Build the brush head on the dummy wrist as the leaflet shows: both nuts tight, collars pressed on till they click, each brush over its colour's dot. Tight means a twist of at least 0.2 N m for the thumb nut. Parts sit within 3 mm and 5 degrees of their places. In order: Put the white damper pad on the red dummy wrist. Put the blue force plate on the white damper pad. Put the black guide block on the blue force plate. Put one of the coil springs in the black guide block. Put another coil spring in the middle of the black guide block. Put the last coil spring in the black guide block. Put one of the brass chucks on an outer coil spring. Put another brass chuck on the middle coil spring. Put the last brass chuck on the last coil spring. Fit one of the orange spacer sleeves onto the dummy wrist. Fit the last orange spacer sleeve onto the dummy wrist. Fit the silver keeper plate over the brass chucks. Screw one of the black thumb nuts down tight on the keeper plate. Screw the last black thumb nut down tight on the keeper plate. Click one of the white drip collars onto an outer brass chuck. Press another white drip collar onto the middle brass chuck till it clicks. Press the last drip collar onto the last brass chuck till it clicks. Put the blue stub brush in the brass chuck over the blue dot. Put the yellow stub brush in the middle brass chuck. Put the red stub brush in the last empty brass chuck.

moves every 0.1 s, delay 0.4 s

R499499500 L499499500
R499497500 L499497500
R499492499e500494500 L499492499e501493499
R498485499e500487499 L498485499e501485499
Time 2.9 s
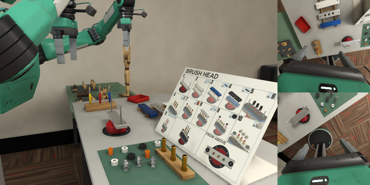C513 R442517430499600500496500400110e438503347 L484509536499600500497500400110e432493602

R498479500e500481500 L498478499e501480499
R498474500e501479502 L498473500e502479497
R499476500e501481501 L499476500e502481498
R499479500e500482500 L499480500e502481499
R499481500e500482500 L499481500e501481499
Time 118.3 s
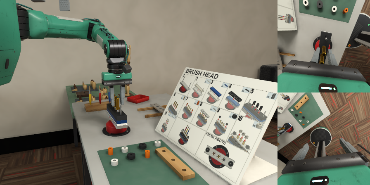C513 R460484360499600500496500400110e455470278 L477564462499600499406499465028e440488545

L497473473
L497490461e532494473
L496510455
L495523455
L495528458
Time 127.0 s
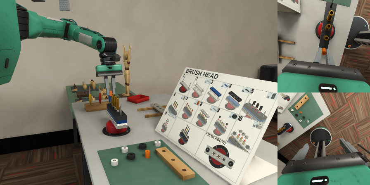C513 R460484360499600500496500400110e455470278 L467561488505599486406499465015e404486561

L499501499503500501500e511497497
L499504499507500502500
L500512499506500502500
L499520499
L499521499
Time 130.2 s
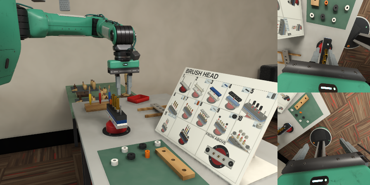C513 R460484360499600500496500400110e455470278 L486553450499600500406499465030e454485532

L519523460e523512457
L518529463e519516459
L515535470
L511538478
L506533489
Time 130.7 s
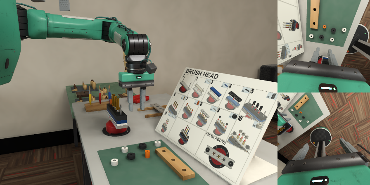C513 R460484360499600500496500400110e455470278 L499563427499600500406499466030e470490510

L501524497
L499513501
L499504501
hold
L499500501
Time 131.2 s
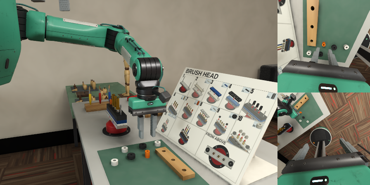C513 R460484360499600500496500400110e455470278 L505580414499600500406499466030e474500498

hold
hold
hold
hold
hold
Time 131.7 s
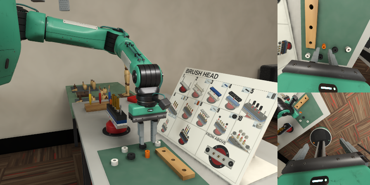C513 R460484360499600500496500400110e455470278 L505583414500600500406500466030e474501498

L500499501
hold
L499499501
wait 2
L498508500
L498517500
L498522500
L499520500e500509494
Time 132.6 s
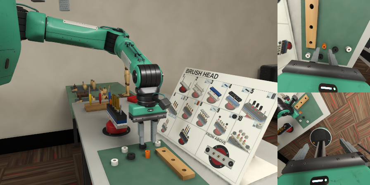C513 R460484360499600500496500400110e455470278 L505583415500600500406500466030e474501498

L499516500
L500510500500500500500
L499505500
hold
hold
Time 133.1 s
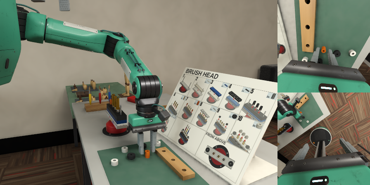C513 R460484360499600500496500400110e455470278 L505592415499600500406499466030e473506497

L499499501500500500470
hold
hold
hold
hold
hold
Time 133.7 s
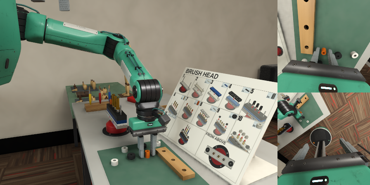C513 R460484360499600500496500400110e455470278 L505594415499600500406499466023e473507496

L498489502499500499500
L495477506498500499500
L490468515497500499500
L484465524496500499500
L481463530495500499500e483480544
L479464532495500499500e480479544
L478466534495500499500
